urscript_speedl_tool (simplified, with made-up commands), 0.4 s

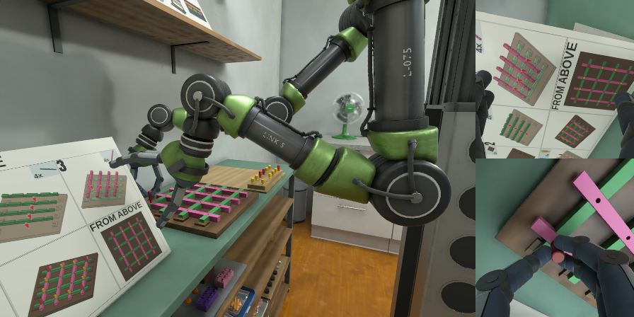R -279 266 745, 7 100 0, 90 -7 43, 2, tips 0 -11 145, 12 8 146, -12 9 147. L -194 170 476, -81 56 18, 55 83 -12, 126, tips 0 75 145, 12 -74 147, -12 -74 147. Base. Camera 336, 0 21 98, 100 0 0

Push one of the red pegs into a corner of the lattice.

right: speedl(in_tool([-0.001, -0.002, 0.024, 0.00, 0.00, 0.00]), a=5)
right: rq_move(255)
right: set_thumb([0.000, 0.000, 0.000])
right: set_index([0.000, 0.000, 0.000])
right: set_middle([0.000, 0.000, 0.000])
left: speedl(in_tool([0.000, 0.000, 0.000, 0.00, 0.00, 0.00]), a=5)
left: rq_move(0)
left: set_thumb([0.000, 0.000, 0.000])
left: set_index([0.000, 0.000, 0.000])
left: set_middle([0.000, 0.000, 0.000])
set_base([0.000, 0.000, 0.000])
